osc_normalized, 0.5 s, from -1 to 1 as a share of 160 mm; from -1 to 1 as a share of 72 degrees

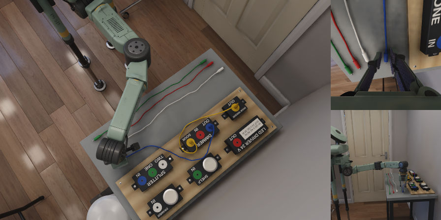R 820 -256 29, -2 -5 -100, 97 -22 -1, 22. Base. Camera 983 -157 1011, -21 16 -96, 60 80 0

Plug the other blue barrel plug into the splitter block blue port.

[-0.001, -0.001, -0.057, 0.000, 0.000, 0.000, 0.63, 0.000, 0.000, 0.000]
